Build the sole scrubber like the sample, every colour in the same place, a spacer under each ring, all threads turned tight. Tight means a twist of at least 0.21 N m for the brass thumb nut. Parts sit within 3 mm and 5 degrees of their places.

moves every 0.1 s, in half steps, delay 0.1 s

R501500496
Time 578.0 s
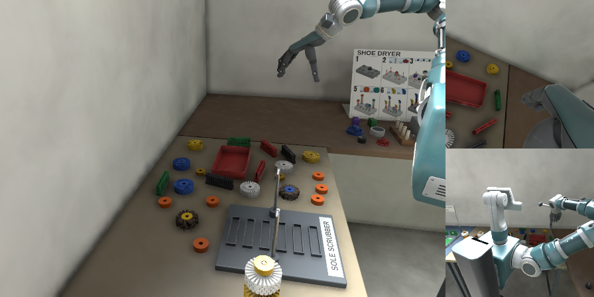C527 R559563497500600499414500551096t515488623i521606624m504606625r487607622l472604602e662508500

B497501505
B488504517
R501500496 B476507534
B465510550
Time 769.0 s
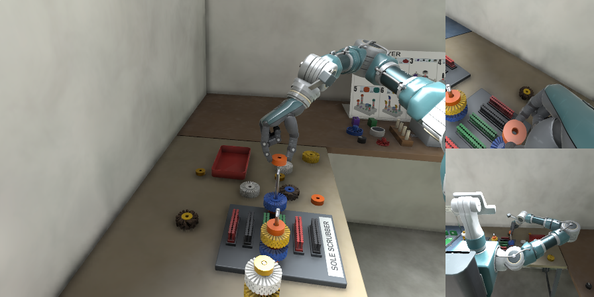C527 R534591415505593462401502490018t515522624i515566625m507545563r490542556l478542551e610549500

R503514494
R503514496
R500516498
R500520498
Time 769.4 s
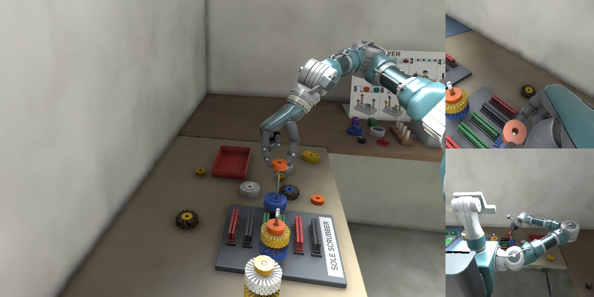C527 R534594415505592462401502490018t515522624i515566625m507545563r490542556l478542551e609550500

R502528498
R503536496
R502552498e496510499
R502564498
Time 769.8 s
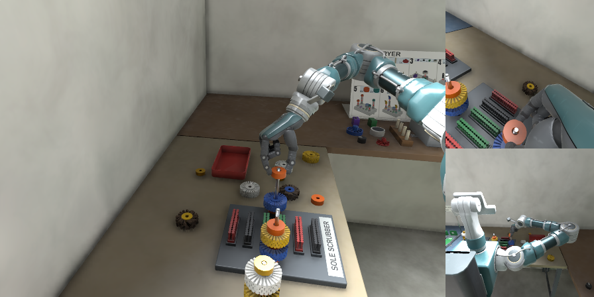C527 R534600414506592462401502490018t515522624i515566625m507545563r490542556l478542551e608552500

R502562498
R502554498
R502538498
R502526498
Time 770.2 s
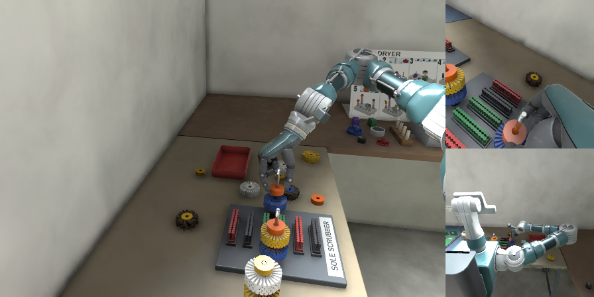C527 R534612415506592462401502490018t515522624i515566625m507545563r490542556l478542551e607555500

R500518498
R501516496
R502510498
R502504498
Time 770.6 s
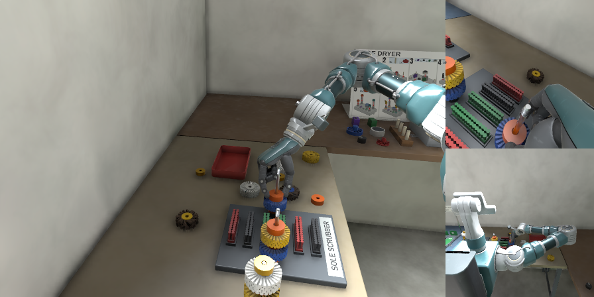C527 R534616415505592462401502490018t515522624i515566625m507545563r490542556l478542551e606557500

hold
hold
R503502496502502500500t500506499i501494499
Rt500501500i500500501
R500500498t500499500i500501500
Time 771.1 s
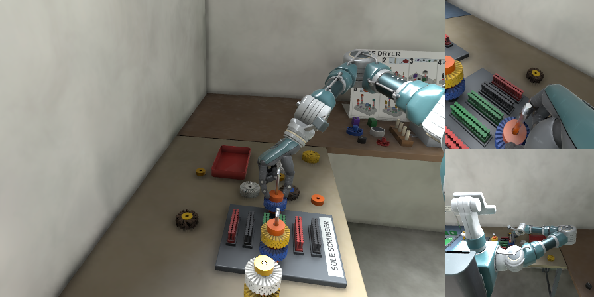C527 R534616414505593463400502491018t515522624i515567626m507545563r490542556l478542551e606557500

R500498502t500498500i500501500
R493492517500494500500t500498500i500502499
R485488536500488502500t500497500i500502500
R475490559500486502500t500493500i500510500m500499504r500500503l501498502
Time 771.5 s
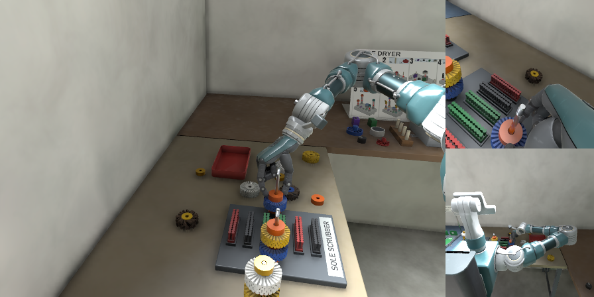C527 R533615417506593463401502488022t515520624i515569625m507545563r490542556l478542551e607557501

R469498572500482502500t500488500i500515500m500499506r500499504l501497503e529504509
R466508579500480500500t500484500i500518500m500500506r500497504l500498505
R463518581500480502500t500483500i500517500m500500506r500499505
R466526579502482502500t500489500m500500505r500500504l500499503
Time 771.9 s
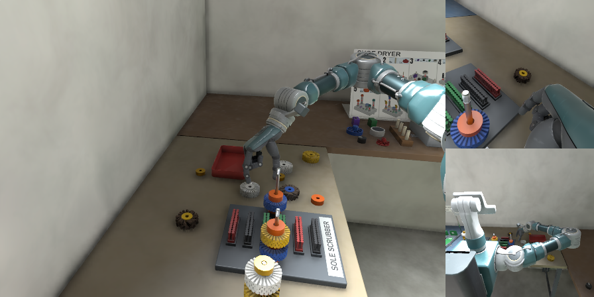C527 R526615433510593464403501475045t515505625i515587626m507544569r490540561l478539555e613558502

R469528572502482502500t500496500m499499504r500501503l501500502
R476524557502486502500r500500502l501500502
R483520540m500500501r500500502
R492512521l500500502
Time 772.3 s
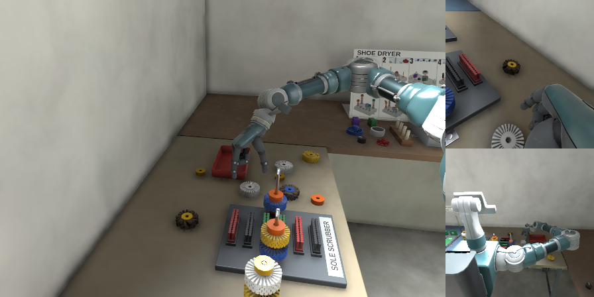C527 R520620447513593465406500465056t515498625i515595626m506543574r490540565l479539558e612562503

R499504506500498500500
hold
hold
R506514489t500502500i500499500
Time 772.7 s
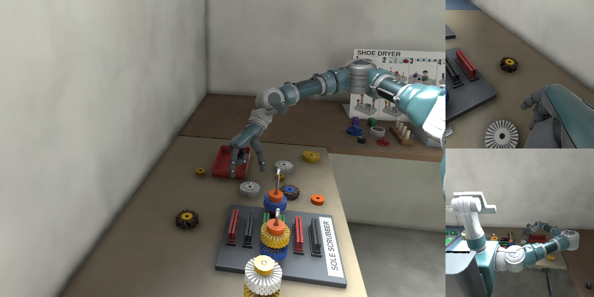C527 R519621449513593465407500464056t515498625i515595626m506544574r490540566l479539560e611563503

R510528479t500504500i500497500
R512538480t500504500
R509540483t500504500i500497500
R506538489t500504500i500498500e496504499
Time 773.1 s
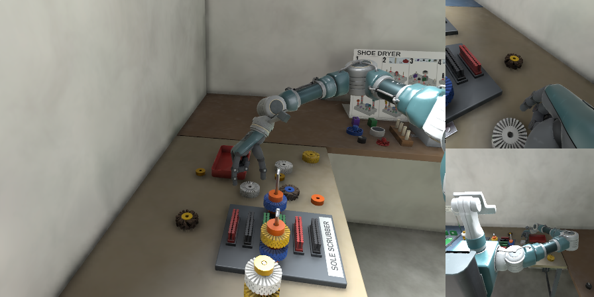C527 R521628446513593465407500464049t515503625i515591626m506544574r490540566l479539560e611565502

R503532494t500504500i500497500e496502499
R502520498t500504500e498502500
R502512498t500503500i500497500e500502500
Rt500503500
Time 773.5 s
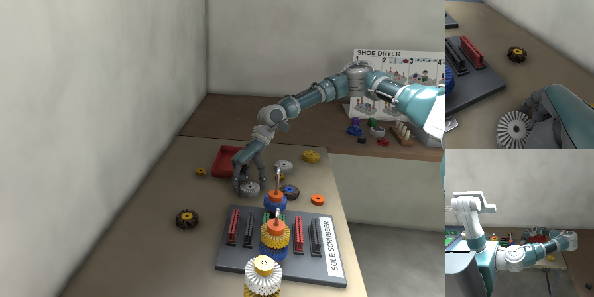C527 R521633445513593465407500464043t515507625i515588626m506544574r490540566l479539560e610565502

Rt500503500i500498500
Rt500503500i500497500
Rt500503500
Rt500503500i500497500
Rt500503500i500497500
Rt500503500i500497500
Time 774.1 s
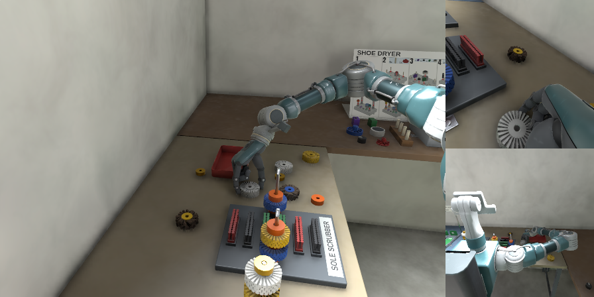C527 R521633445513593465407500464036t515512625i515584626m506544574r490540566l479539560e610565502

Rt500503500i500497500
Rt500501500i500499500
Rt501505499i501494499m500500499r500500499l500501499
Rt501511499i501489499m500500497r500500497l501500497
Rt501512499i501489499l501500497
Rt501515498i501487498m500500497r500500497l501501497
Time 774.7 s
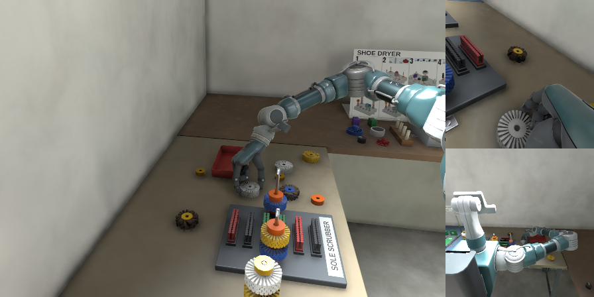C527 R521633445513593465407500464033t515514624i515581625m506544572r490540563l479539557e610565502

Rm500500497r500500497l501501497
Rm500500497r500500497
R501498494i501486499m500500497r500500497l500500498
R502488476502504500500
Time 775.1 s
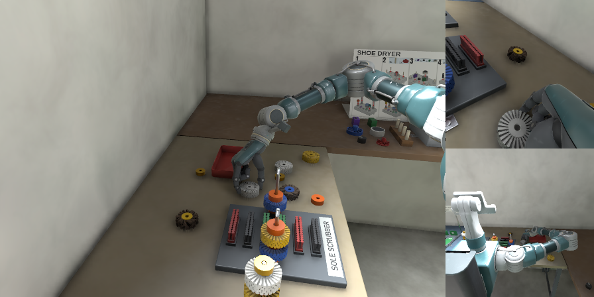C527 R521633445513593465407500464032t515515624i515581625m506544568r490540560l479540554e610565502

R500474453502506500500m500500497r500501497l500500498
R490458431500508500500
R478446421500510500500t500513498m500500497l500501498e455464480
R467440421500510500500m500501498r499501499e450452475
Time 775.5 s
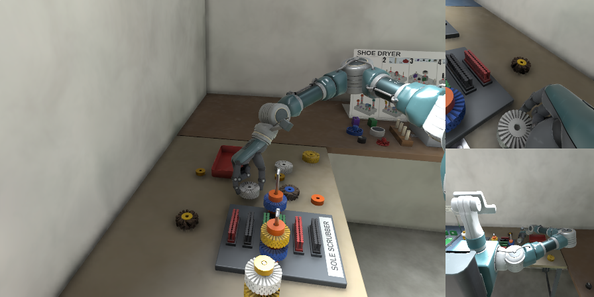C527 R519625433511593465405500470032t515515624i515581625m506544565r490541557l479540552e604560500

R463436422500510500500
R470436419500510500500
R483434416500512500500m500501499r500501499l500501499
R503436415500512500500
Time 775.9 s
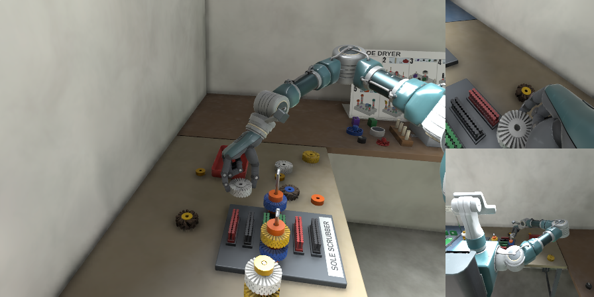C527 R512613418509593464403500476033t515515624i515581625m506545563r490542557l478541551e595553495

R519440414500512500500e473446467
R534444415500510500500e480444466
R541446416500510500500
R547448419500510500500
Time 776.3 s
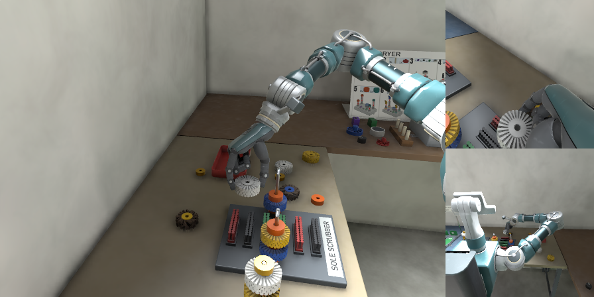C527 R517600401506593464401500483033t515515624i515581625m506546563r490543556l478542550e589541488

R548452423500510500500
R542462434498508500500
R533474451
R519486475500502500500
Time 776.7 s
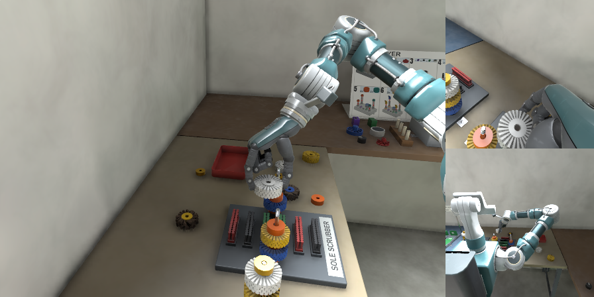C527 R526590385504593463401500490033t515515624i515581625m506546563r490543556l478542550e586531480

hold
Rt502513498r500501500
R500502498
R501502496
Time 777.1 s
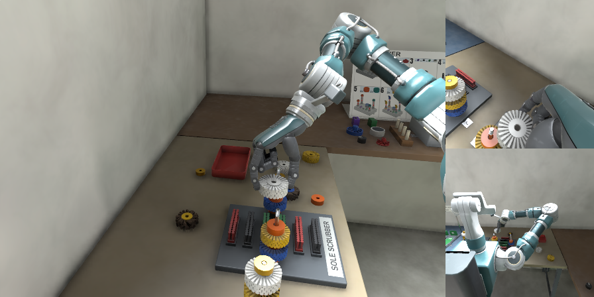C527 R527589384504593463400500490033t515515624i515581625m506545563r490543556l478542550e585530479

hold
R504502487e496490489
R506502467e484482475
R508504455502500500500
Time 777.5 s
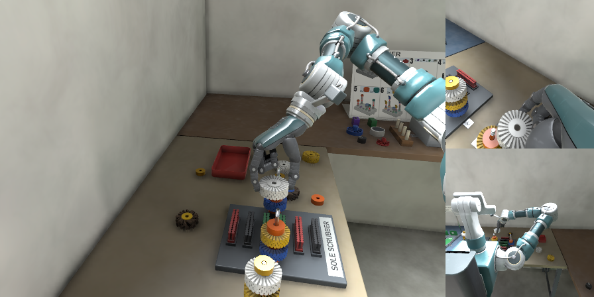C527 R527589382504593463400500490033t515515624i515581625m506546563r490543556l478542550e584528476

R507508459
R505512470
R505514483
R504514491
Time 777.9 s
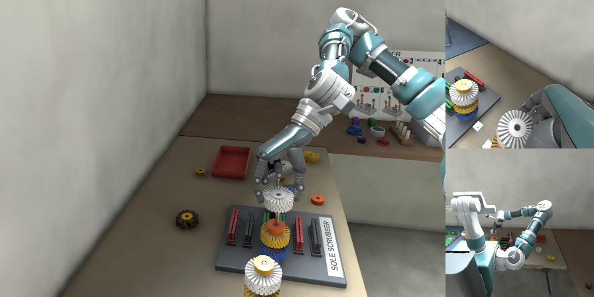C527 R528591375504593464400500490033t515515624i515581625m506546563r490543556l478542550e580527472

R503514494
R501516496
R500520498
R502524498
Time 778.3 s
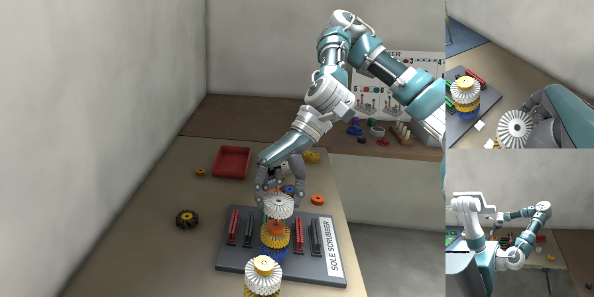C527 R528594375504593464400500490033t515514624i515581625m506545563r490543556l478542550e578528471

R502532498
R501532496e491508494
R501528496e493506495
R503522496
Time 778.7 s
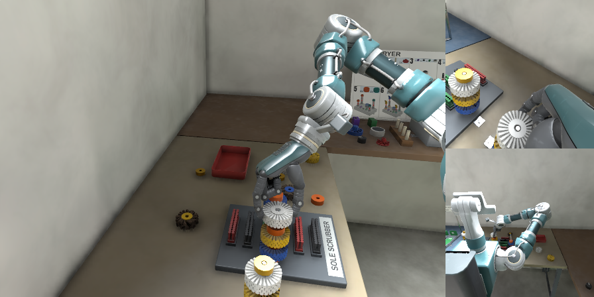C527 R528600375504593464400500490034t515514624i515580625m506546563r490543556l478542550e576531471

R502520498
R500514498
hold
hold
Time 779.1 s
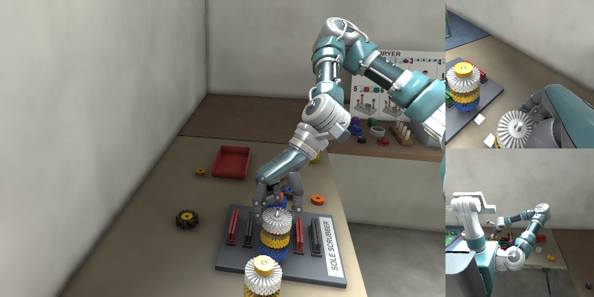C527 R528603375504593464400500490034t515514624i515580625m506546563r490543556l478542550e575533471

hold
Rt500507500i500494500
R503502496500502498500t500501500i500500501
Rt500499500i500501500
R502498500t500499500i500501500
R498478510502498502500t500498500i500502500
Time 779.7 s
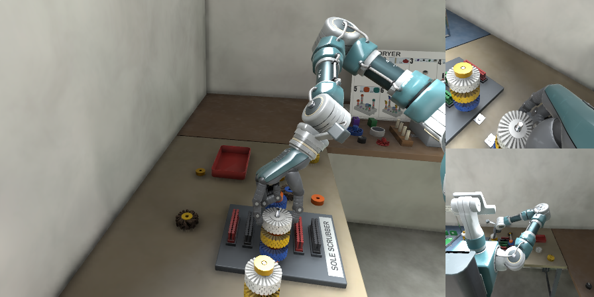C527 R528603375505593464400501491037t515512624i515582626m506545563r490543556l478542550e575533470

R495460526504494503500t500497500i500502500
R482460554506488503500t501494500i501504500m500499504r500498503l500499503
R466476577508480503500t500496500i500503499m500498507r500499503e548508551
R455498592509478506500t500498500m500498507r500498506l501498506e543522552
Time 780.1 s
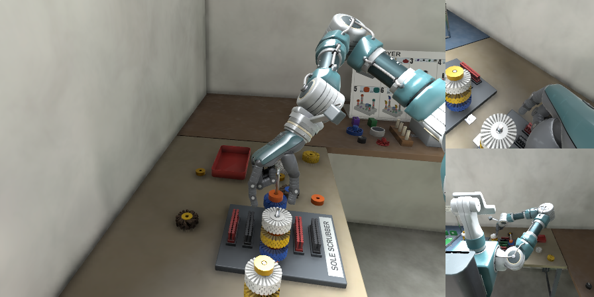C527 R525596383505594467401500485042t515508624i515585626m506545565r490542558l478541552e581531475

R453516591509478506500i500501500m500500506r500499504l500499503e534532547
R453526591509476506500m500500505
R454530589511476506500r500500502l500500502
R456532590511476506500r500500502
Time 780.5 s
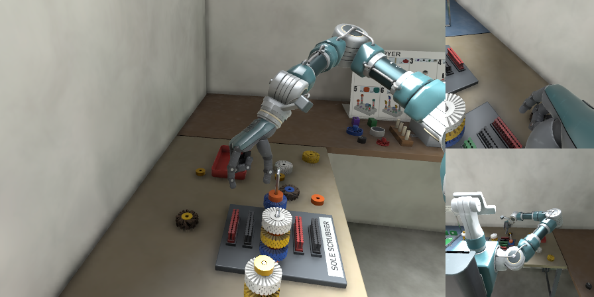C527 R515599403506596473405497469043t515507624i515587626m506543573r490541562l478540556e588538485

R456530590511476506500r500500502
R454530589511478506500r500500502l501500502
R454530589511478506500e498536510
R454530589511476506500e493534505
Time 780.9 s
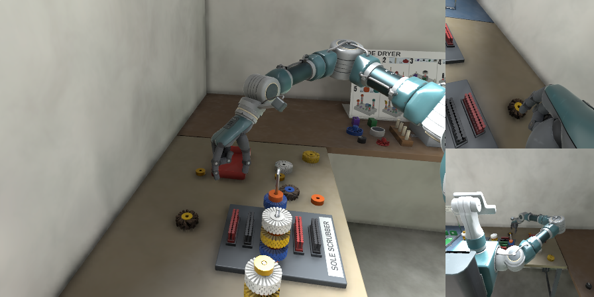C527 R505606423506598482412497454043t515507624i515587626m506543574r490541565l479540559e590548491

R454530589511476506500r500499501l500499501e491536503
R454530589511476506500e484538497
R454530587511476506500e477534490
R454530587511478508500e472536487
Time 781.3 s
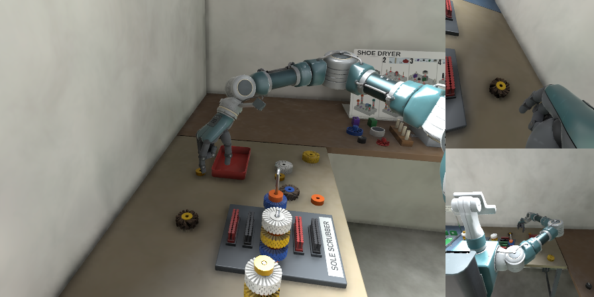C527 R493613445505599491422498437043t515507624i515587626m506543574r490540566l478539560e586557490

R454530587511478508500e465532480
R456530590511478506500
R457528584511478506500
R465522571507484505500
